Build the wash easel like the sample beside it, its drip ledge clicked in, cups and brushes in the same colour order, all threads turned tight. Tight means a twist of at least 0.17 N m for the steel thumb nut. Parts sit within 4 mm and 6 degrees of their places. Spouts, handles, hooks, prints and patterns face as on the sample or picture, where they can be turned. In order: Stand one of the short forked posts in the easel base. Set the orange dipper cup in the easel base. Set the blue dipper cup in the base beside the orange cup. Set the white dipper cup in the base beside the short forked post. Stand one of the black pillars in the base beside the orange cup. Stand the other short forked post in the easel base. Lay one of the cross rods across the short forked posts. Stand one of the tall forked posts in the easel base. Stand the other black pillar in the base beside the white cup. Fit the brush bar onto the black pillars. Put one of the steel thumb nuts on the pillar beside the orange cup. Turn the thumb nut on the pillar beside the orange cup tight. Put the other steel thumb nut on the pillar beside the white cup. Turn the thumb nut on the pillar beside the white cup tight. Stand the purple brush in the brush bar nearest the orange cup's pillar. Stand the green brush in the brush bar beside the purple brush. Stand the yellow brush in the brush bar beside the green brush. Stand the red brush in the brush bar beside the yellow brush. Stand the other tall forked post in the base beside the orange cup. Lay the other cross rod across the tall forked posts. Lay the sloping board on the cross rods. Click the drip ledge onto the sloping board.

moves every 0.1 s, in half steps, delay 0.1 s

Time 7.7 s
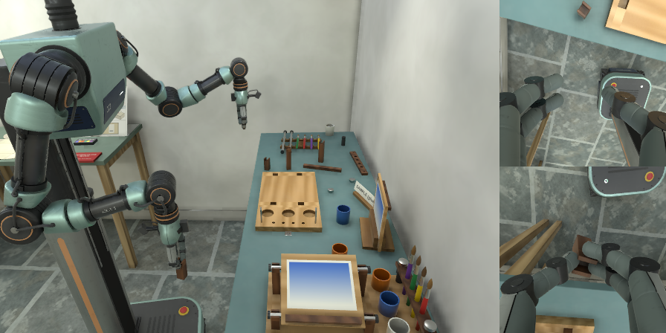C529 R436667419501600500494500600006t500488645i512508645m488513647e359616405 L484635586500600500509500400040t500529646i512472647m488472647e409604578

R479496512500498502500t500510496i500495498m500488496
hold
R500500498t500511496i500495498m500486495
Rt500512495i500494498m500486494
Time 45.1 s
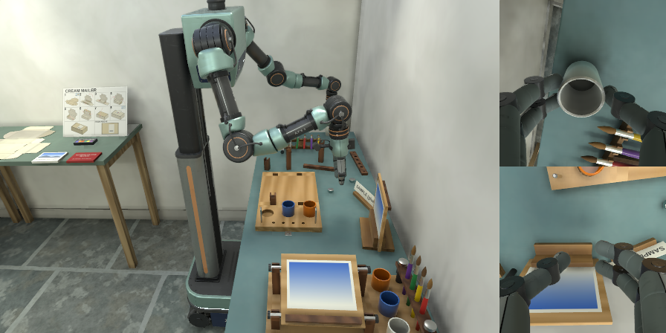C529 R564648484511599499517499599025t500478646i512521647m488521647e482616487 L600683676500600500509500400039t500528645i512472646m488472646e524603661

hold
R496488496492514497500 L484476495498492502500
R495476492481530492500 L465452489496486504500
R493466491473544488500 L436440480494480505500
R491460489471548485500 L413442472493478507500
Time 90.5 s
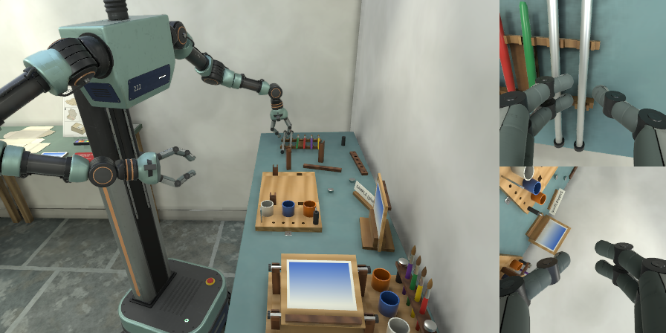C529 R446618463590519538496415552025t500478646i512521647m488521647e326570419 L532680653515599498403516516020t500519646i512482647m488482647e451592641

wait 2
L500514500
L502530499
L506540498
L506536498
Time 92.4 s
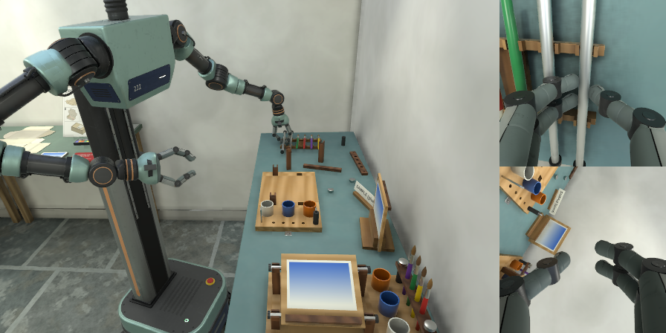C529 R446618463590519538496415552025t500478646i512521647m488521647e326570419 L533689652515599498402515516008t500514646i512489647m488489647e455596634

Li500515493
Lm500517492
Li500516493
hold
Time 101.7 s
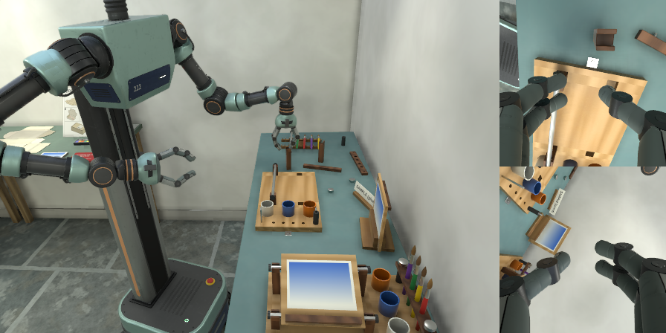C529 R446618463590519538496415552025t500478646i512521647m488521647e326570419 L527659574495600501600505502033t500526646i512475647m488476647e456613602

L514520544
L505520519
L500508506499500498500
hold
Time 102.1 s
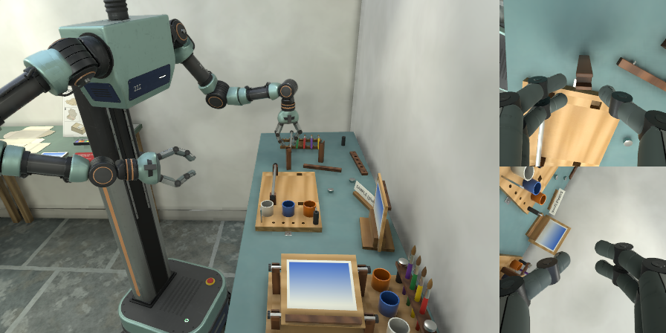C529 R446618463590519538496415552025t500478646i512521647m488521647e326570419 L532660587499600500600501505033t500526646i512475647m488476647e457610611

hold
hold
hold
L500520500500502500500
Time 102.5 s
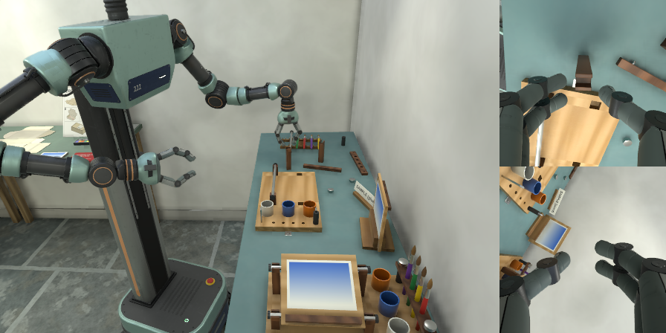C529 R446618463590519538496415552025t500478646i512521647m488521647e326570419 L532661587500600500600500505033t500526646i512475647m488476647e456610611

L500542500500504500500
L500552500500504500500
L498548501
L498530501
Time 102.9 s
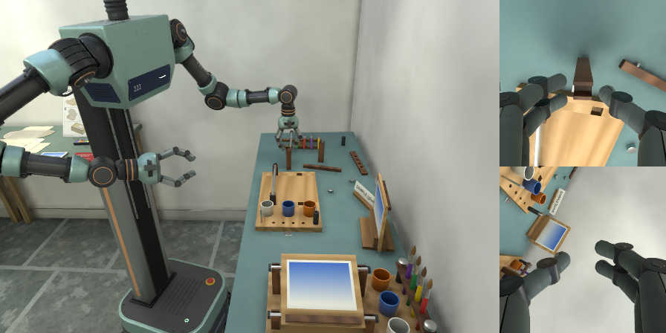C529 R446618463590519538496415552025t500478646i512521647m488521647e326570419 L532668587500600500600500503033t500526646i512475647m488476647e456611609

hold
hold
hold
hold
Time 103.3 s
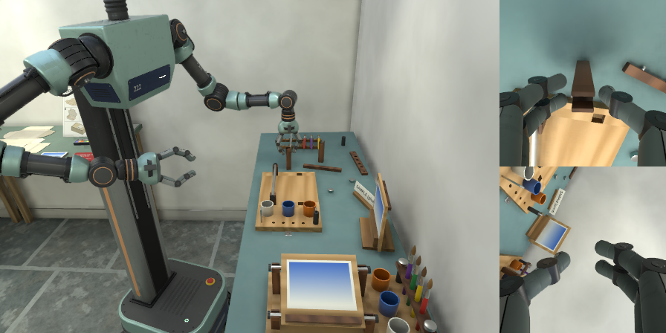C529 R446618463590519538496415552025t500478646i512521647m488521647e326570419 L532672587500600500600500503033t500526646i512475647m488476647e455611608

Lt500495500i500505500m500506500
hold
Lt500495500i500505500m500506500
Lt500495500i500505500m500507499
Lt500495500i500505500m500506500
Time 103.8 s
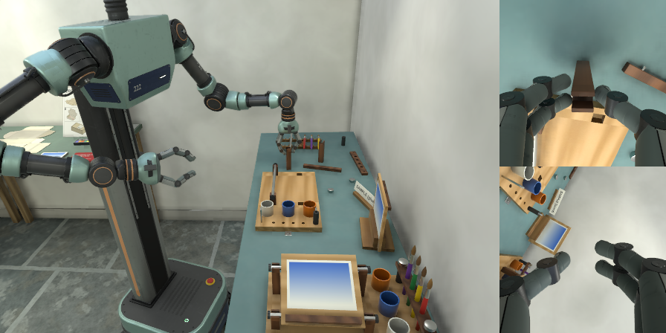C529 R446618463590519538496415552025t500478646i512521647m488521647e326570419 L532672587500600500600500503022t500520646i512480647m488482647e455611608

Lt500495500i500505500m500506500
Lt500498499i500501499m500502499
Lt500488495i500508497m500509496
Lt500478489i500516493m500517492
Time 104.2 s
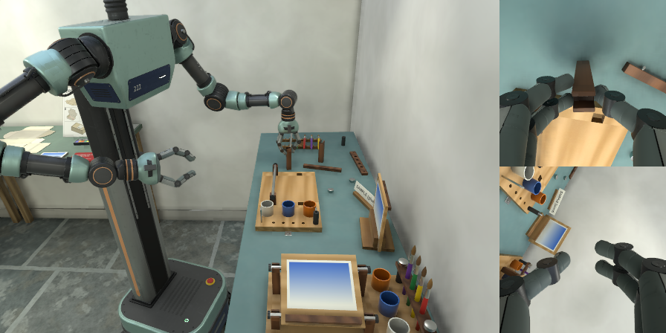C529 R446618463590519538496415552025t500478646i512521647m488521647e326570419 L532671587500600500600500503018t500519646i512483647m488485647e455611608

Lt500472486i500521491m500522490
Lt500474486
Lt500474487i500521491m500522490
hold
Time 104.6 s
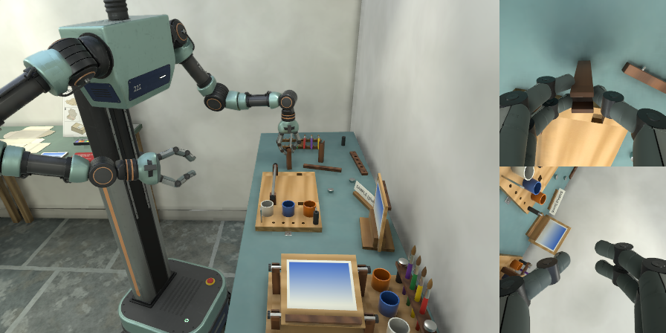C529 R446618463590519538496415552025t500478646i512521647m488521647e326570419 L532672587500600500600500503015t500516645i512484646m488485647e455611608

Lt500475487
hold
L498496501500498500500
L499484498500486500500
L504472492500468500500
L509468478498446501500
L514470458498430501500
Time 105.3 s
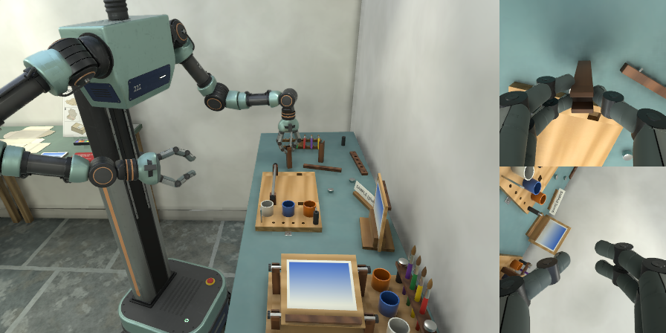C529 R446618463590519538496415552025t500478646i512521647m488521647e326570419 L533669586500600500599500514015t500516645i512484646m488485647e456611608

L520470444498422501500
L523470436498418501500
L523474436499418503500
L524478438499418503500
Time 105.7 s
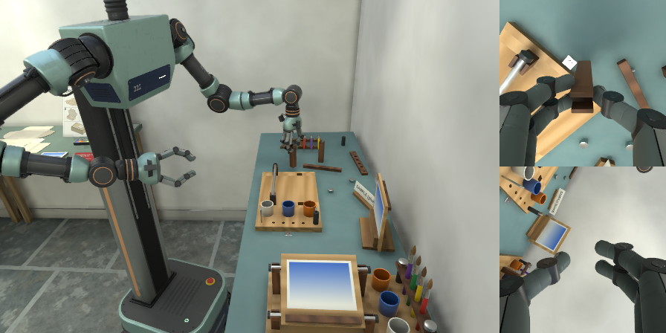C529 R446618463590519538496415552025t500478646i512521647m488521647e326570419 L536663576500600498579501561015t500516645i512484646m488485647e460611600

L517490453499422503500
L512500468498426501500
L506516481498444501500
L503524490498466501500
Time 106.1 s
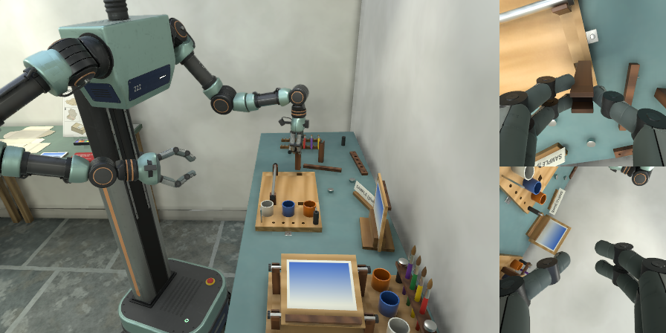C529 R446618463590519538496415552025t500478646i512521647m488521647e326570419 L541661565499600497535503594015t500516645i512484646m488485647e465610590

L499518498498484501500
hold
L499498503
hold
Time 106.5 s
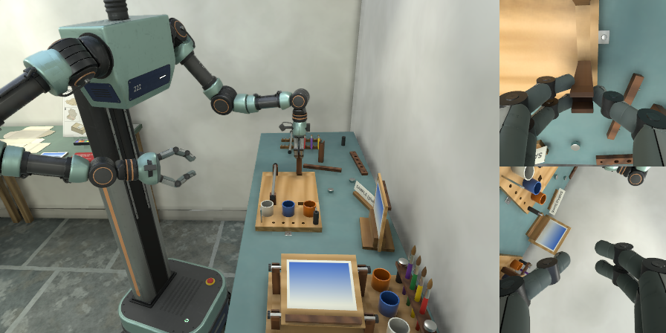C529 R446618463590519538496415552025t500478646i512521647m488521647e326570419 L541665564499600496519504598015t500516645i512484646m488485647e465610589

hold
L500502500
L503504497
L501504497502502499500
hold
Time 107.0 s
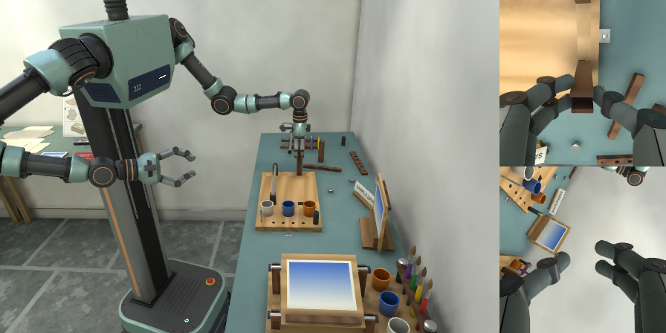C529 R446618463590519538496415552025t500478646i512521647m488521647e326570419 L542665563500600496520504598015t500516645i512484646m488485647e465609588

L498502501
L498506501
L498508501
L499508503
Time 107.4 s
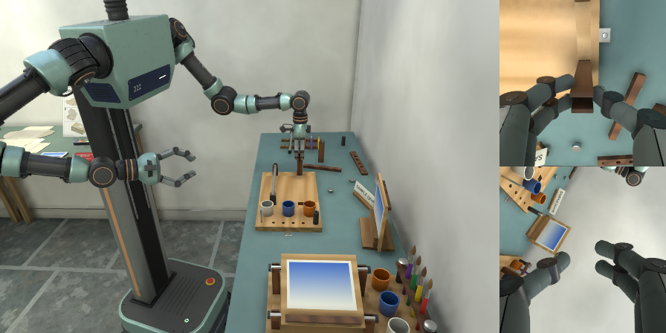C529 R446618463590519538496415552025t500478646i512521647m488521647e326570419 L542667563500600497520503598015t500516645i512484646m488485647e465609587

L499504503
hold
hold
L499508503t500476488m500523489
L497510503
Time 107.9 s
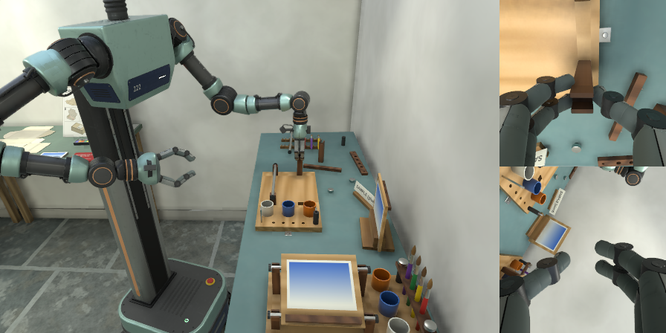C529 R446618463590519538496415552025t500478646i512521647m488521647e326570419 L542667563500600497520503598015t500516645i512484646m488485647e465609587

L496510501
hold
hold
hold
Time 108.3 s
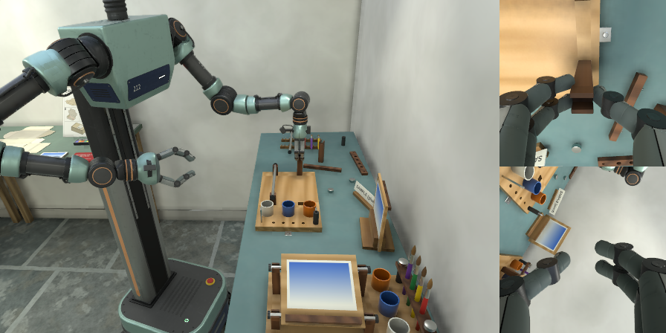C529 R446618463590519538496415552025t500478646i512521647m488521647e326570419 L542667563500600497521503598015t500516645i512484646m488485647e466609587

L497518503t500471484i500525488m500526486
L497526503t500470483i500526488m500527486
L494532502
L494538502t500469482m500526487
L495536504
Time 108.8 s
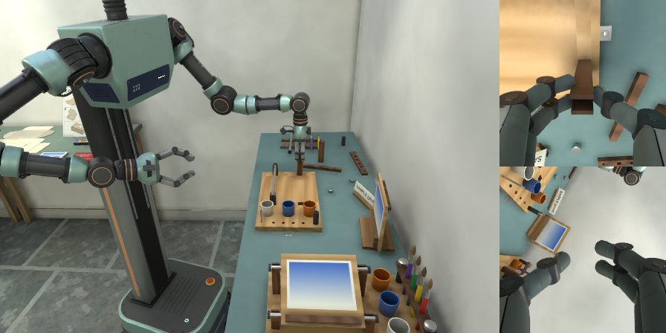C529 R445618462590519538496415552025t500478646i512521647m488521647e326570419 L542668563501600497521503598014t500516644i512484646m488485646e466609587

hold
hold
hold
L494528507
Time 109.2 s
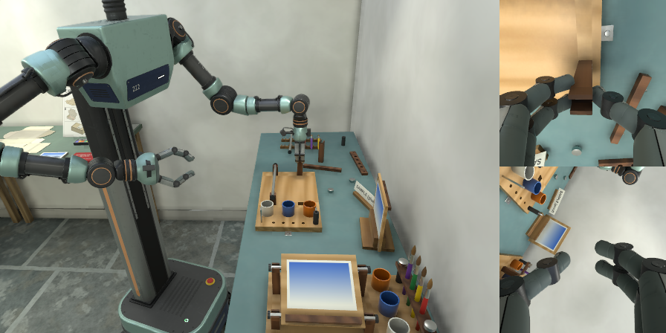C529 R445618462590519538496415552025t500478646i512521647m488521647e326570419 L542670563501600497521503598014t500515644i512483646m488485646e466609586

L494530507
hold
hold
L493514505
L491502505
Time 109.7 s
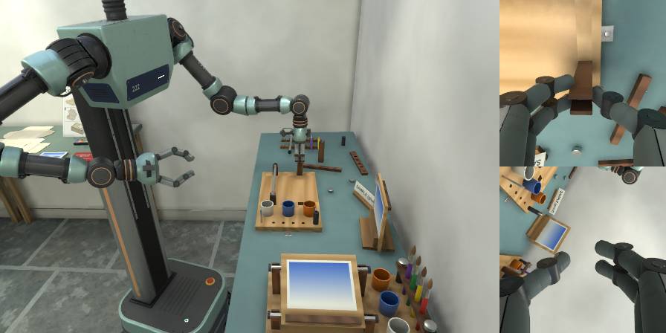C529 R445618462590519538496415552025t500478646i512521647m488521647e326570419 L542670563501600497521503598014t500515644i512483646m488485646e466609586

L493500505
hold
hold
hold
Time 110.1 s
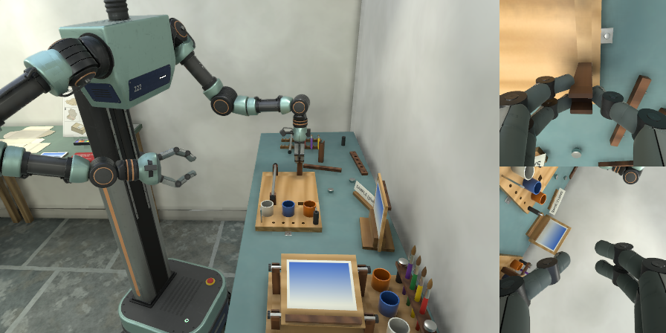C529 R446618463590519538496415552025t500478646i512521647m488521647e326570419 L542670563500600497520503598014t500515644i512483646m488485646e465610587

L493502509
L494502513
hold
hold
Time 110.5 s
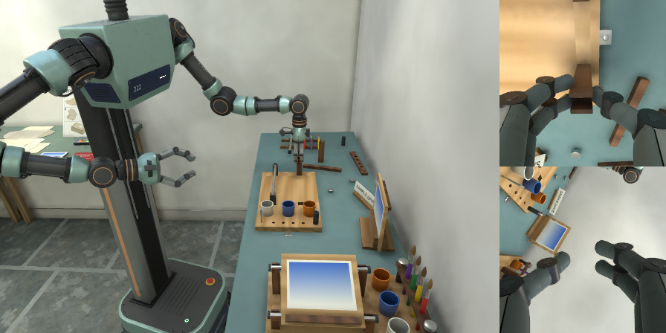C529 R446618463590519538496415552025t500478646i512521647m488521647e326570419 L541670564500600497521503598014t500515644i512483646m488485646e464610588

L496502508
hold
Lt500476488i500520491m500521491
Lt500492497i500507498m500507498
Lt500501500i500499500m500499500
Lt500502500i500498500m500498500
Lt500503500i500498500m500498500
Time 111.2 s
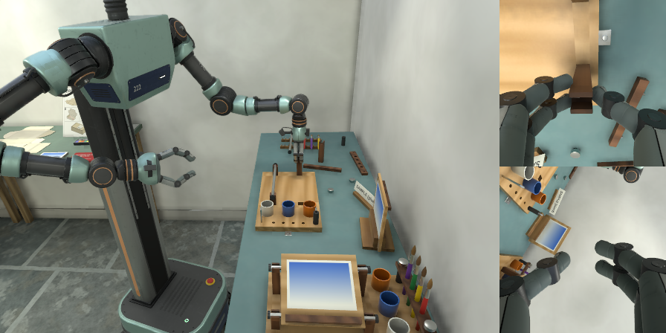C529 R446618463590519538496415552025t500478646i512521647m488521647e326570419 L541670564500600497521503598018t500517644i512481646m488483647e464610588

Lt500504500i500497500m500497500
Lt500505501i500496500m500494500
Lt500504501m500494500
Lt500503501m500496500
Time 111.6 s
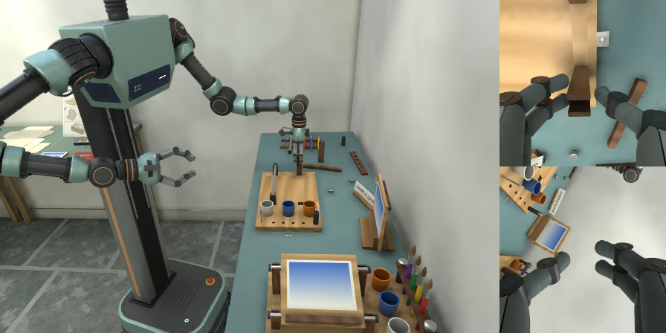C529 R446618463590519538496415552025t500478646i512521647m488521647e326570419 L541671565500600497520503598025t500521644i512478646m488479647e464610588

Lm500499500
L498494501m500501500
L498478501t500501500
L499460503
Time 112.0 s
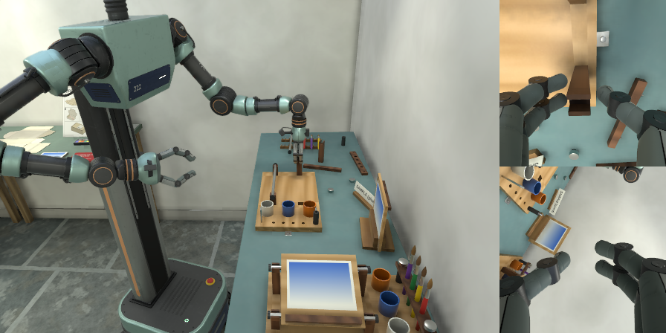C529 R446618463590519538496415552025t500478646i512521647m488521647e326570419 L541670565500600497520503598031t500524645i512476647m488476647e464610588

L500450504
L500456504
L499472503
hold
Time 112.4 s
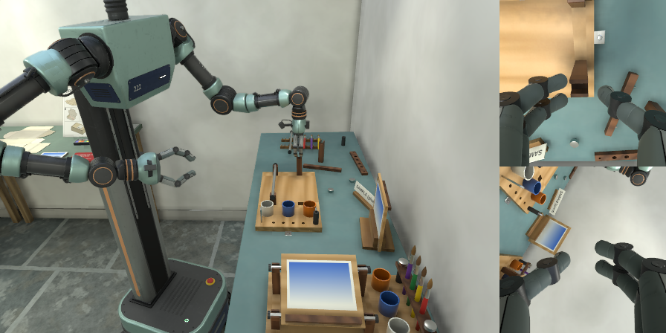C529 R446618463590519538496415552025t500478646i512521647m488521647e326570419 L541662565500600497520503598031t500524645i512476647m488477647e465610590

hold
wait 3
L497498499
hold
hold
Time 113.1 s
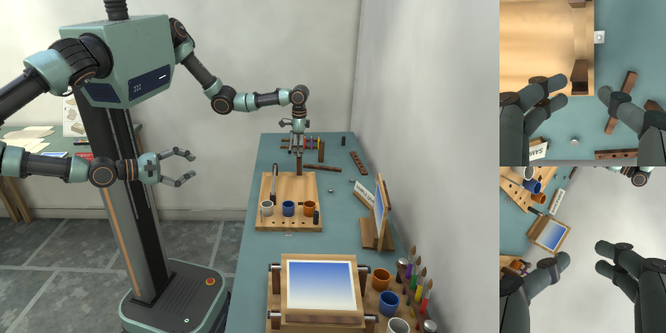C529 R446618463590519538496415552025t500478646i512521647m488521647e326570419 L541661565500600497520503598031t500524645i512476647m488477647e465610590

hold
L498494501500480500500t500504500i500496500m500496500
L500488500500458500500
L499482498501438502500i500497500
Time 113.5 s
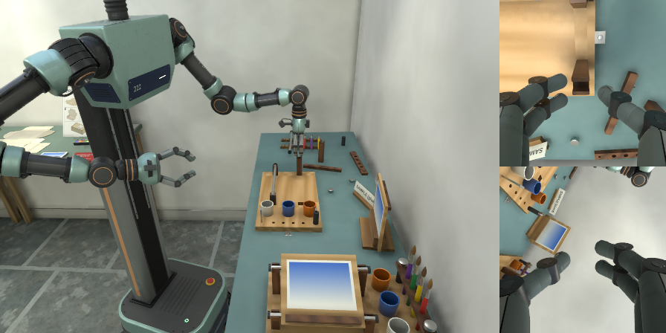C529 R446618463590519538496415552025t500478646i512521647m488521647e326570419 L541661565500600497516503599033t500525645i512475647m488476647e465610589

L499480496501428502500
L499482496501424502500
L499486498503422501500
L499488498503420501500
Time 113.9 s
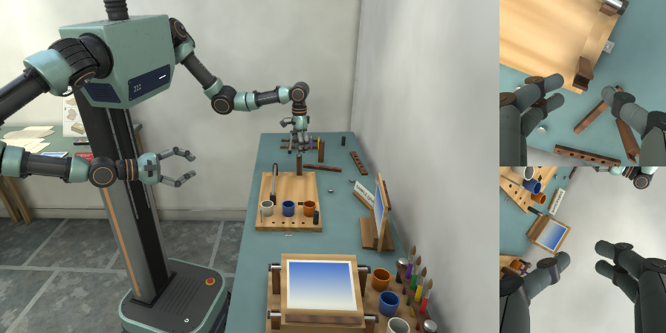C529 R446618463590519538496415552025t500478646i512521647m488521647e326570419 L541657564500600498470502595039t500528645i512473647m488473647e465609589

L499490498501422502500
L500492500501422502500
L499494503503424501500
L498496501502424499500
